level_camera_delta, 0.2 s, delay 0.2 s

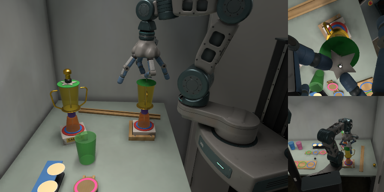R 17 292 809, 0 100 0, 36 0 -93, 24, tips 0 -21 127, 103 0 153, 0 22 127, -102 0 154. Base. Camera 553, 2 41 91, 100 -5 0

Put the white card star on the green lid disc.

R500507500500500500485t500502499i500500500m500497497r500500500
